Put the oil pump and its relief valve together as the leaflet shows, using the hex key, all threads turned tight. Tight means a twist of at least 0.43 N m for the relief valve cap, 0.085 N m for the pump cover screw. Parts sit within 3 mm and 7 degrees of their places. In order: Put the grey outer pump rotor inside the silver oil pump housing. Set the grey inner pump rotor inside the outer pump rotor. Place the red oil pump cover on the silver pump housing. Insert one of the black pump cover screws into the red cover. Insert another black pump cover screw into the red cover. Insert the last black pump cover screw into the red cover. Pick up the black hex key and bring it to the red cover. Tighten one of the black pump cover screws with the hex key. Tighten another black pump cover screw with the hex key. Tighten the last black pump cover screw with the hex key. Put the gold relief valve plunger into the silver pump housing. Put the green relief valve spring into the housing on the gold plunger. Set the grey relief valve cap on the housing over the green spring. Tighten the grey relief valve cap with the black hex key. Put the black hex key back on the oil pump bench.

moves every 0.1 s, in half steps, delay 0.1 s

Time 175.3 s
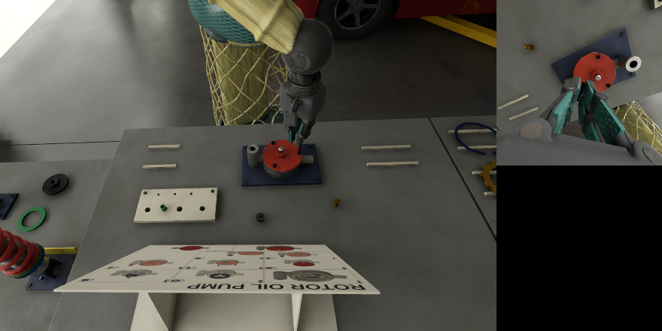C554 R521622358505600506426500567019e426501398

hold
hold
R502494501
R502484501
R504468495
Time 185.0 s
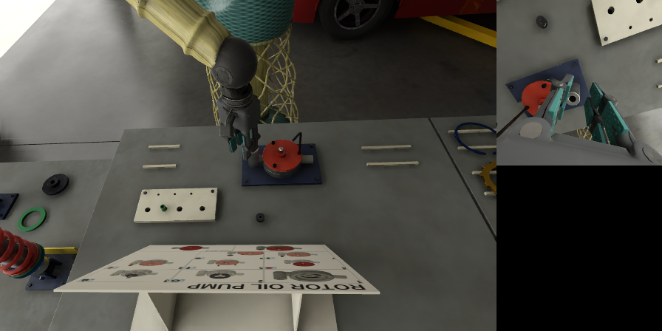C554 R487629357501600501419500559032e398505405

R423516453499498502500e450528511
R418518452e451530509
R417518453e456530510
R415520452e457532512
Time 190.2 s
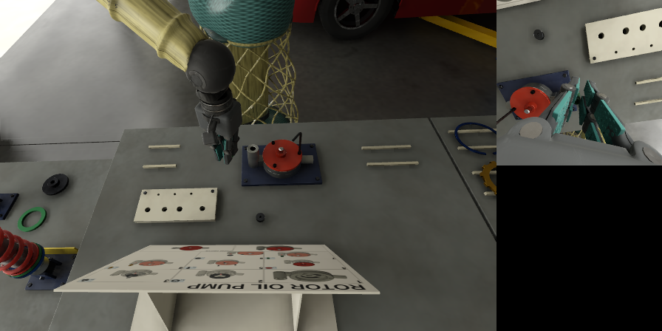C554 R479625351500600501411500546012e392507407

R550508528501496498500
R530512517
R512512507501498498500
hold
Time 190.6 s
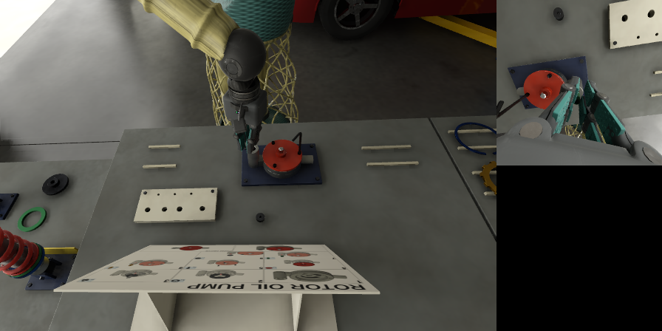C554 R490626358500600501410499543012e401504404

R503502500
hold
hold
R499498502
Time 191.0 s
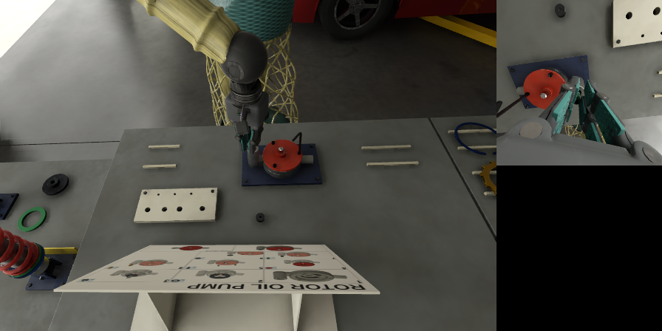C554 R491628358500600501409500542012e401505404

hold
R499502502
R500504500
R500506500500502500500
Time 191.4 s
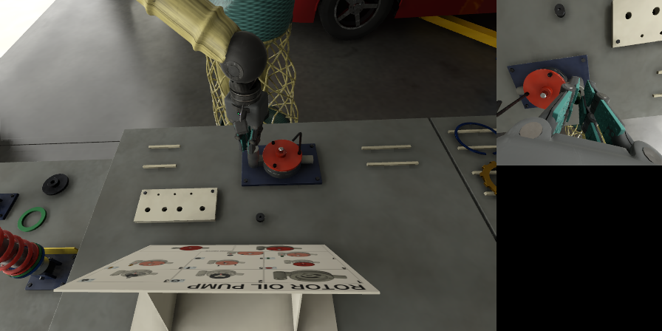C554 R491628358500600501409500542012e401505404

R500506500500506500500
R499506502500510500500
R500504503500514500500
R500504503500518500500
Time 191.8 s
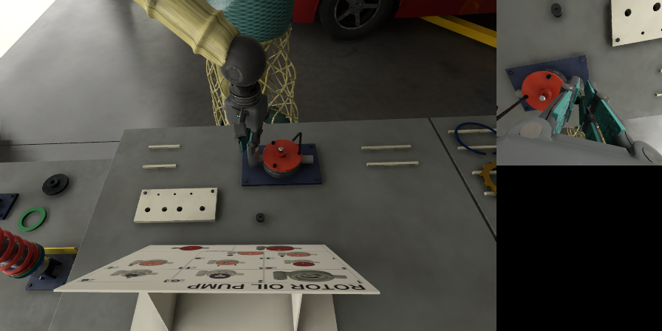C554 R491629358500600502411500545012e402505403

R499504502499518502500e503498500
R499510502500512500500
R499516502500506500500
R500516500
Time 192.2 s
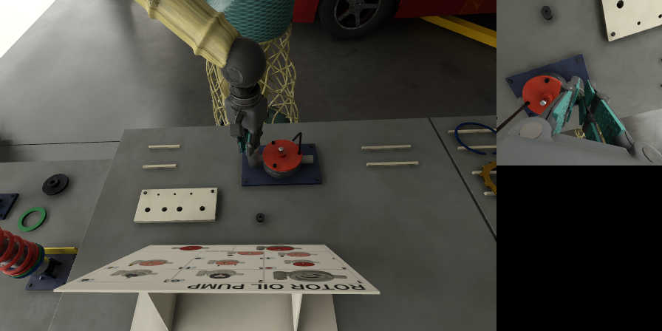C554 R490631359500600501417499556012e403505403

R502512501
R502508501
hold
R500502500
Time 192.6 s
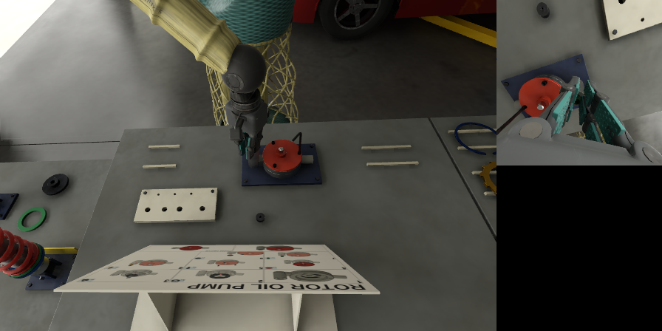C554 R490634359500600501418499557012e404505402

hold
hold
hold
R502498501500502500526
hold
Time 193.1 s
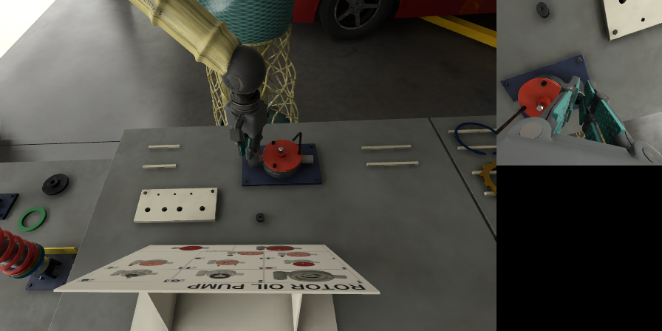C554 R490634359500600501418499557012e404505402

hold
hold
hold
hold
R500496500
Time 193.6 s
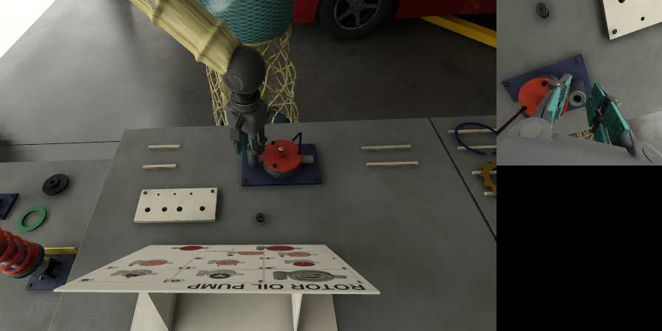C554 R490634359500600501418499558038e404505402

R500488497500498500500
R503480484500496500500
R506478467500494500500
R510488446500490500500e507518485
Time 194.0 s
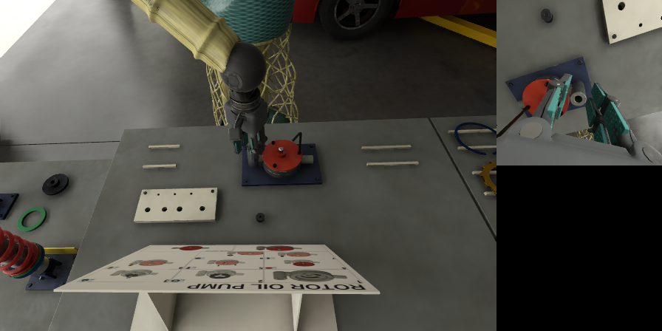C554 R491631356500600501417499556038e404505403

R513504423500486500500e517532473
R512522409500484500500e532540464
R514536406498484499500e538550459
R515544412497484500500e540552460
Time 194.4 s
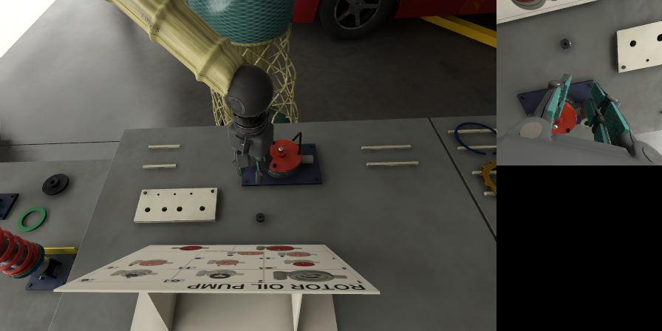C554 R493633338500600502412499547038e408511397

R514548416497484500500e542554462
R510546431498488499500
R508538452498492499500
R505526475
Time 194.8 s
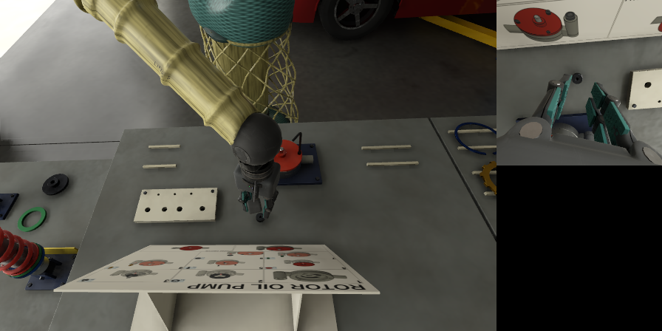C554 R495644322500600502407499538038e417523389

R503512493497498500500
R504502501
R503500503
hold
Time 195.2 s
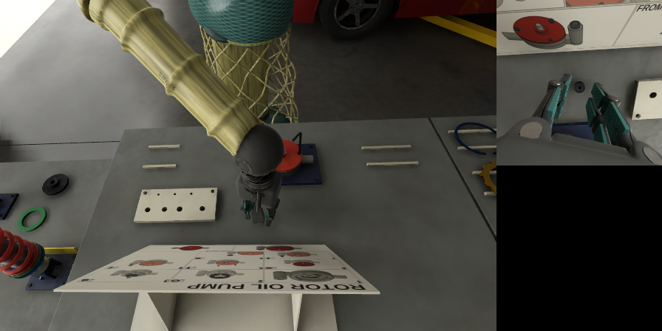C554 R496646319500600501407499536038e420525387

R499500502
hold
hold
R500506500
R500514500
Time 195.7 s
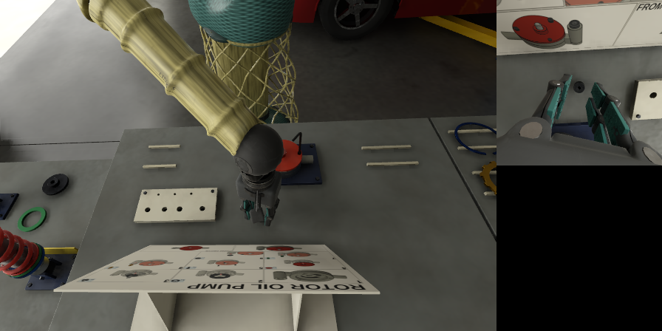C554 R496646320500600501407500536038e420525387

R500522500
R502524501
R502518501e498514496
R502510501
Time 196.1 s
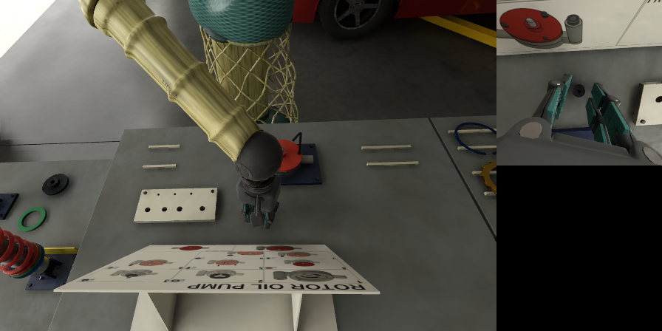C554 R496651319500600501407499536038e421527386

hold
hold
hold
R502498501498500499462
hold
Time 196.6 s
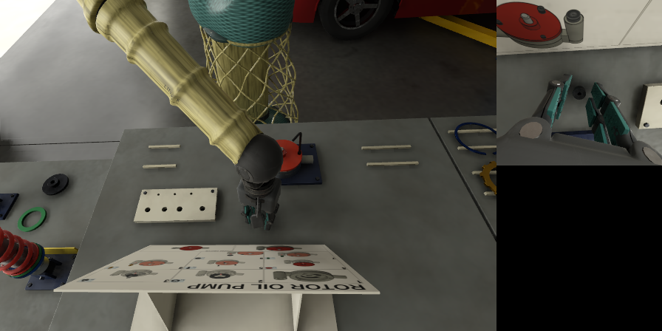C554 R496652319500600501407499536038e421529386

R499500502500500500500
hold
hold
hold
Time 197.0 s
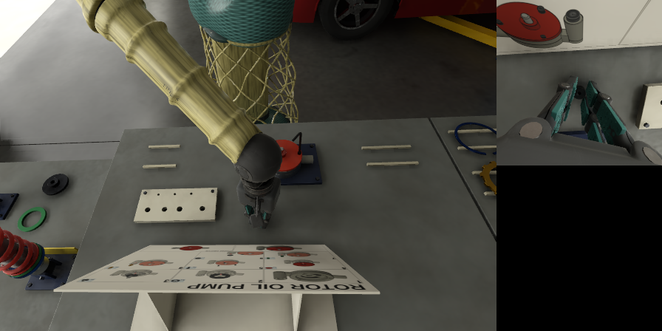C554 R496652320500600500407500536018e420529386

R500498500
R502494501
R502486501
R502478501
R500468503
R501458508
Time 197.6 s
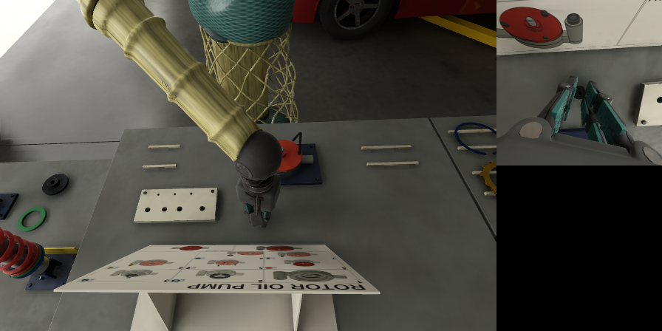C554 R496650320500600500407500536018e420527386

R500454523500498500500e480474515
R497454539502496501500e474470520
R494454555502496501500e470464524
R495456566500496500500e465462528
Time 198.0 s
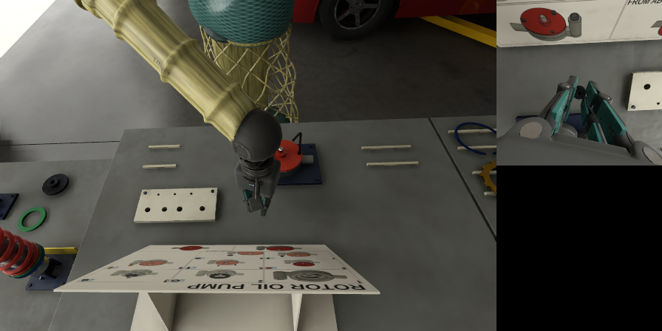C554 R496640324500600500406500535018e416521390

R496460574500494500500e463462529
R495462576502494501500e465464531
R494464577502494501500e468468530
R494472580502494501500e469472529
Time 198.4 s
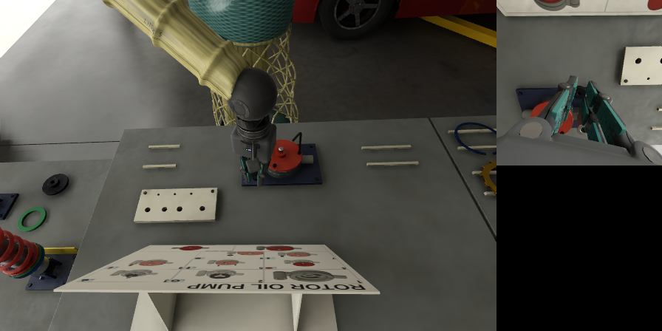C554 R494631340500600500405500531018e408512396

R494484580503494500500e473478524
R496498574503494500500e478484518
R497510557502496501500e487494510
R498516534502498501500
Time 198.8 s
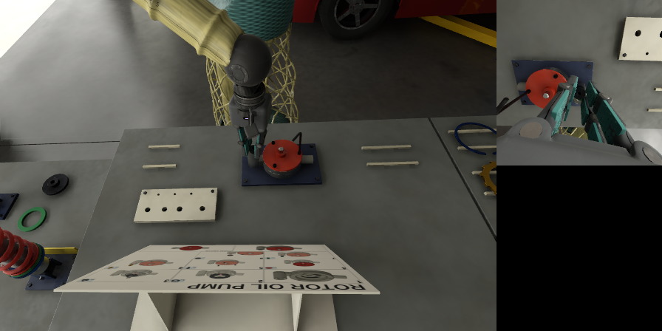C554 R493628357500600500404500526018e401507402

R499514517
R499508507
R500504503
hold
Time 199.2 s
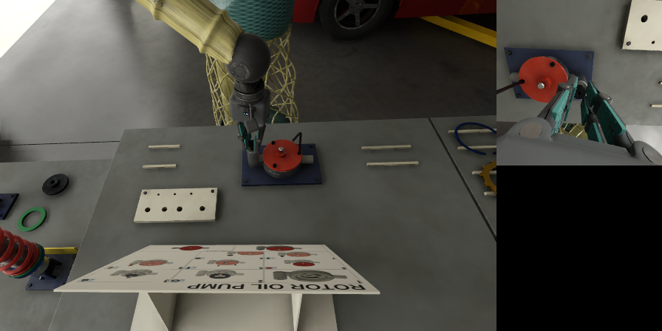C554 R493630362500600501403500526018e401507402

hold
hold
R500502500
R500504500500498500500
R502506501
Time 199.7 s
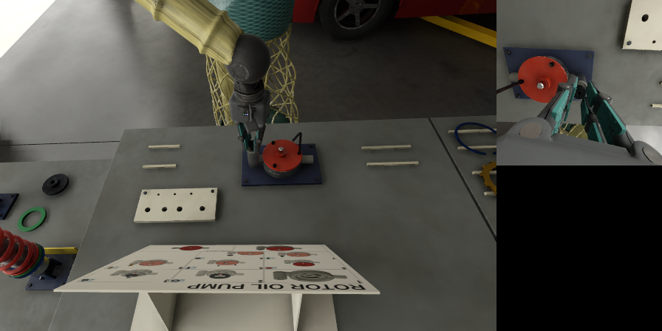C554 R493631362500600501403500526018e401507402

R502506501
R502504501
R502504501
hold
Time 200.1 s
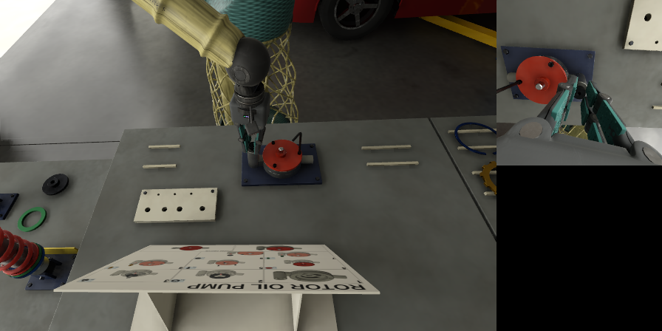C554 R493632362500600501403500525018e401508402

R500502500
hold
hold
R500502500500500500518
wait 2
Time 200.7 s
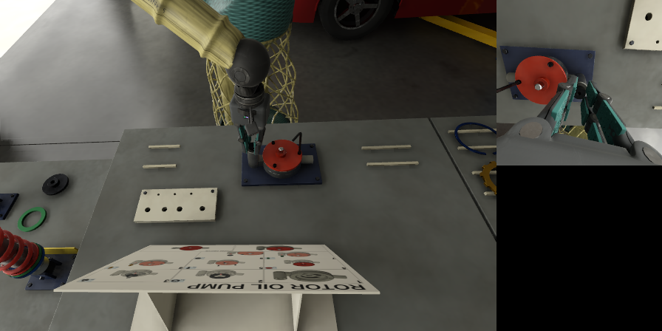C554 R493633362500600501403500525019e402508402

hold
R502492501
R502484501
R507466501500504500500
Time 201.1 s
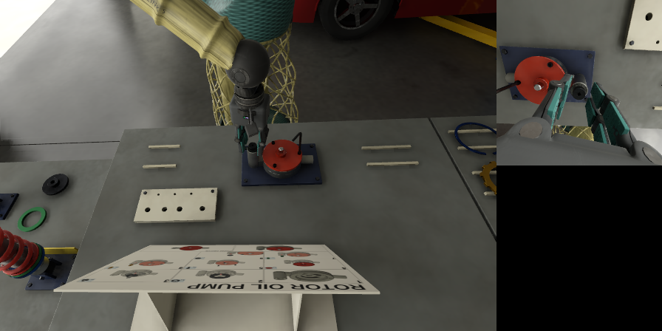C554 R492633362500600501403500525036e402508402

R516446500500508500500e497482513
R528430497501512498500e503478513
R538422495504518498500e516470513
R555428493504526498500e535468505
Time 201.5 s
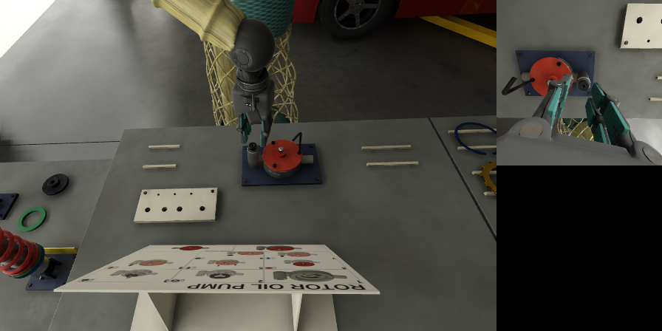C554 R496622361501600501405500530036e401504404

R570444490505534497500e552472496
R578470489505538497500e566480489
R578498489507538498500e572492481
R566514492505532497500e563502479
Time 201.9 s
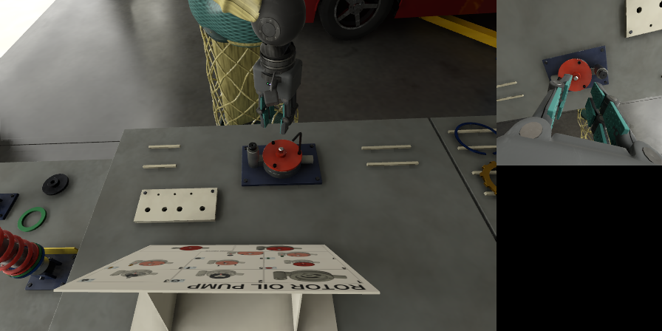C554 R510610359503600505415500552036e412497404

R545520493503522497500
R522518495503512497500
R508512499501504498500
hold
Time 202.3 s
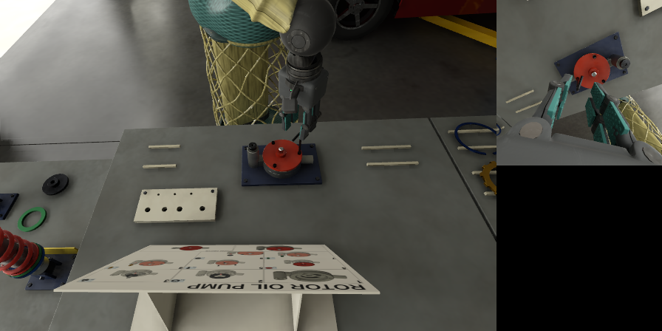C554 R520613357506600508426499567036e423498400

hold
R500500503
hold
R497500500
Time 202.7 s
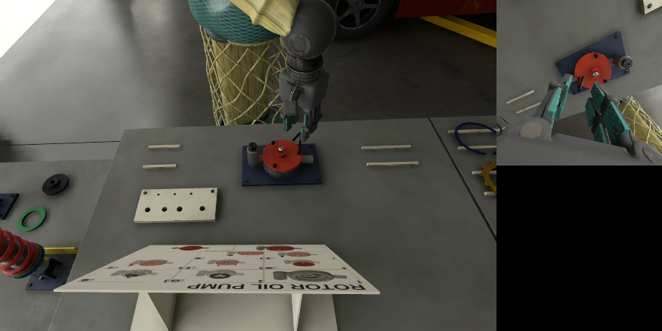C554 R521614358506600507426499567036e423498400

hold
hold
R499500502
hold
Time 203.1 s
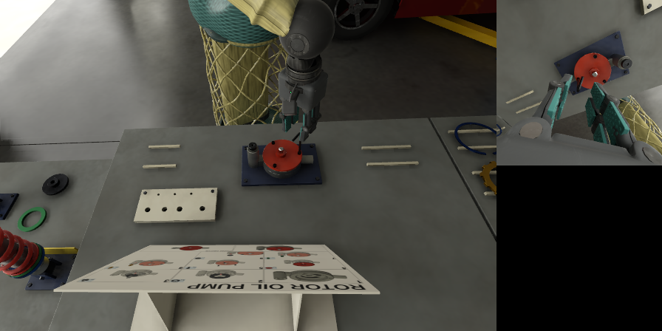C554 R520614358506600507426500567036e423498400

hold
hold
R500504500500500500482
R502512501
R502520501
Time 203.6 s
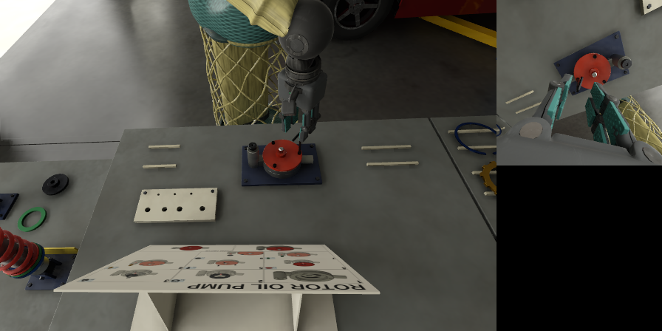C554 R520614357506600507426500567032e423498400

R500526503
R502528504e502516488
R503526503e502516488
R502518501e502508494
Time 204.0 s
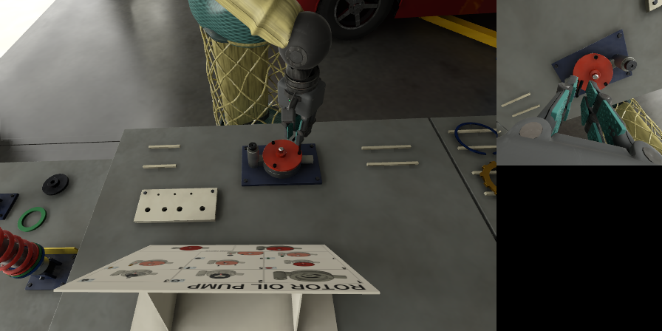C554 R520620358506600507426499567018e424501398

R502508501e501502498
R500502503
hold
hold
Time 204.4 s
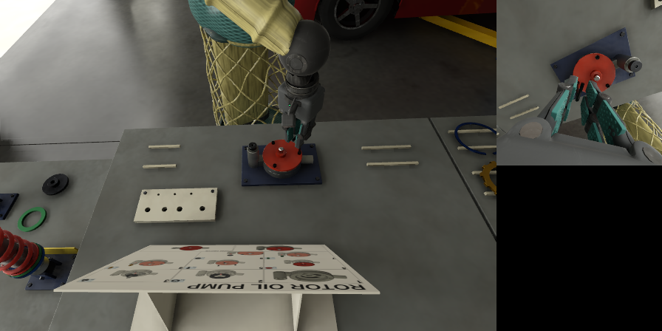C554 R520622358506600507426500567018e425502398

hold
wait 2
R504498501
hold
hold
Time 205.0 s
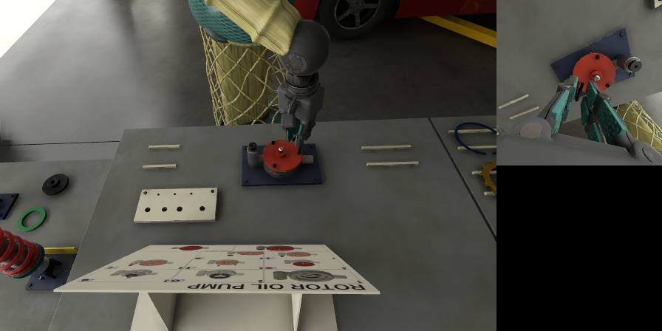C554 R521622358506600507426500567018e425502398

hold
R500500500500500500482
hold
hold
hold
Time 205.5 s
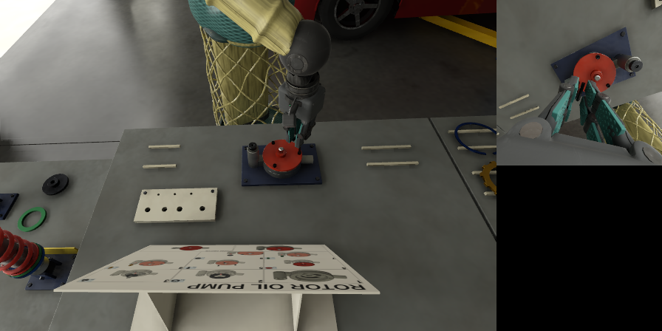C554 R521622358506600507426500567006e425502397

hold
hold
R502498504499500502500
R505494507495500503500
R509486508492486507500
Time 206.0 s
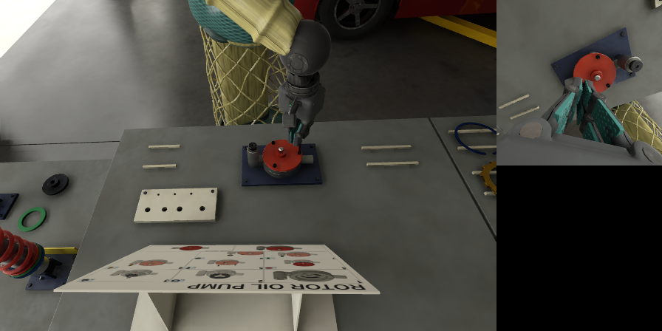C554 R521622358506600507426500567004e425501398

R512476507491464508500
R510470503493440505500e499498502
R508466499496418502500e477518494
R507464498500404500500e468528489
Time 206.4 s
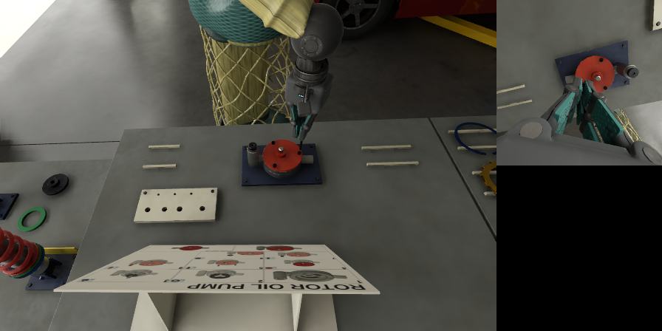C554 R523618359501600501411500545004e428498399

R508462499500400500500e470528489
R504466501500400500500e469526490
R495478503500402500500e466528491
R483486505500402500500e461532491
